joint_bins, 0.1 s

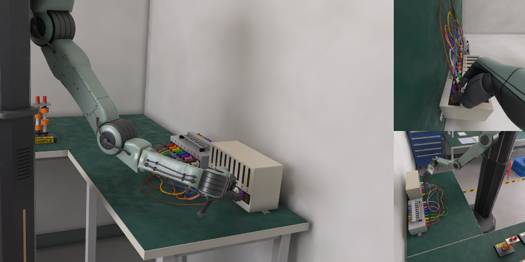R joints 82 36 49 70 -98 -156, 390 -549 59, 78 -28 -57, 47 86 21, 0, tips 19 44 148, 22 69 150, 8 54 76, -14 52 67. Torso joints 640. Base. Camera -918 -1265 663, 80 54 -26, 58 -81 8

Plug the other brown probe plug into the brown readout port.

127 131 122 127 128 125 0 128 128 128 128 128 128 128 128 128 128 128 128 128 128 128 128
